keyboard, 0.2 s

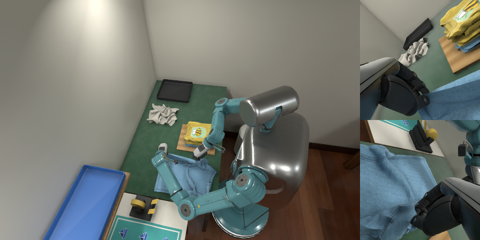R 68 1101 569, 6 99 9, -94 8 -33, 0, tips 15 42 122, 21 55 125, 4 52 123. L -153 1128 623, -2 98 18, 8 18 -98, 0, tips 16 -42 123, 22 -54 125, 4 -55 124. Base. Camera 1195, -4 78 62, 100 5 0

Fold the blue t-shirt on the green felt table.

R> a3 f4 s15 k1 q3 l2 L> a1 f1 s8 i1
